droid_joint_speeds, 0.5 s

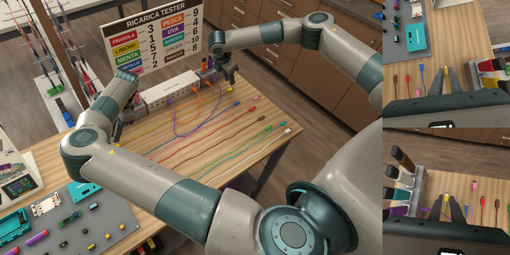R joints 87 22 -103 74 -103 93 -36, 710 -233 68, 0 -39 -92, -100 1 0, 24. L joints 86 33 -102 75 -107 91 -46, 715 345 65, 1 39 -92, 100 -2 0, 19. Torso joints 793. Base. Camera 90 423 876, 49 -35 -80, -57 -82 1

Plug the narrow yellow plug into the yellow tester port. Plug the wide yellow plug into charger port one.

[-0.13, -0.03, -0.04, -0.07, -0.08, -0.12, 0.01, 0.81, -0.13, -0.05, -0.03, -0.08, -0.07, -0.12, 0.02, 0.85, 0.000, 0.000, 0.000, 0.000]
